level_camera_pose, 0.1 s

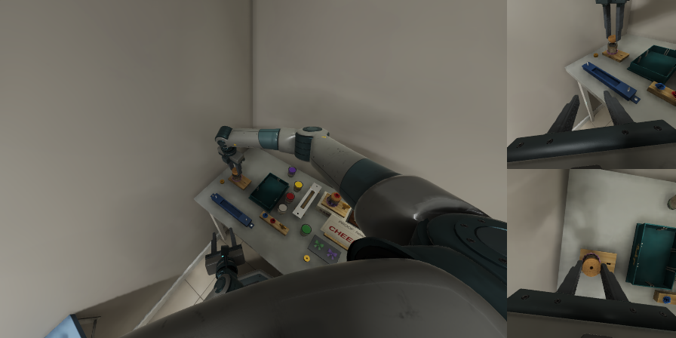R -94 727 551, 8 99 10, 79 0 -61, 45. L -129 738 219, -23 58 78, 96 0 29, 60. Base. Camera 816, 0 79 61, 100 0 0
R476682388508599510579500439045 L468684305477558578596500529060 B500500500

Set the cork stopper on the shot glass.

R476683388508599510579500439035 L468685305
